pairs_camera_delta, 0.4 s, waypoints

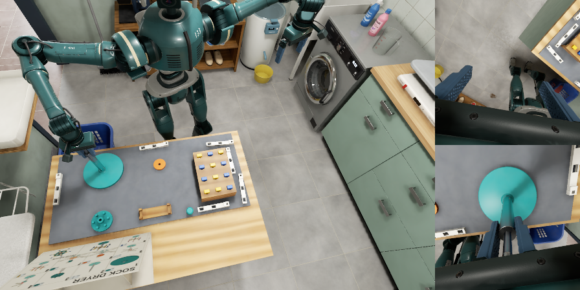R -526 37 945, -7 49 87, -96 21 -20, 24. L 285 -362 923, -7 48 87, -81 49 -34, 110. Base. Camera 1070, 7 -49 -87

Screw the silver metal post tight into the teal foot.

R: position x=+0 y=-1 z=+0 rotation rx=-3.1 ry=+23.5 rz=+42.0 grip=-24 | L: position x=+0 y=+0 z=+0 | base forward=+0 left=+0 turn_left=+0.0
